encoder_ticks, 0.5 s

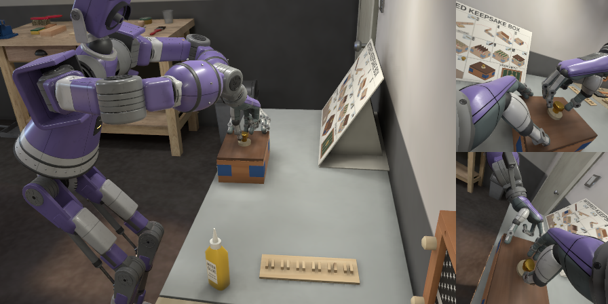R joints 131 39 -103 101 105 -46 -11, 515 -28 976, 0 0 -100, 35 94 0, 34, tips 15 23 124, 24 71 126, 6 71 125, -10 40 66. L joints 101 59 -90 123 27 -28 115, 510 39 953, 7 -79 -61, -100 -4 -7, 89, tips 19 4 125, 23 -99 126, 9 -99 125, -10 -41 65. Torso joints 395. Base. Camera 740 -1145 1507, -21 86 -46, 98 21 -6
3535,2492,875,3203,3242,1522,1918,34,15,23,124,24,71,126,6,71,125,-10,40,66,3193,2719,1027,3451,2357,1725,3359,89,19,4,125,23,-99,126,9,-99,125,-10,-41,65,395,0,0,2048

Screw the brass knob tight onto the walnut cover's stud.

3387,2392,1070,2961,3425,1197,1338,7,15,31,125,24,62,125,6,63,125,-10,40,65,3190,2716,1021,3447,2358,1722,3358,89,15,5,125,23,-99,126,6,-98,126,-10,-41,65,397,0,0,2048
